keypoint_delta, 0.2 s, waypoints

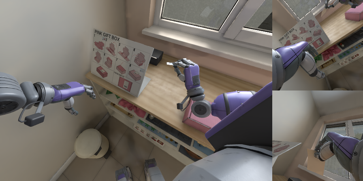R 192 306 374, -33 20 92, -1 -98 21, 0, tips 16 40 123, 21 51 125, 4 49 124, -12 48 122. L -213 358 190, 0 100 0, -52 0 -85, 73, tips 15 -3 124, 21 -91 125, 4 -91 125, -12 -92 122. Base. Head -18 54. Camera 1389, 0 81 59, 100 0 0

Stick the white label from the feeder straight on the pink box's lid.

R501500500501505498501496500t501511496i499493497m501492495r500500500 L502500500499499499499499499t500501500i500500500m500500500r500500500 B494494470
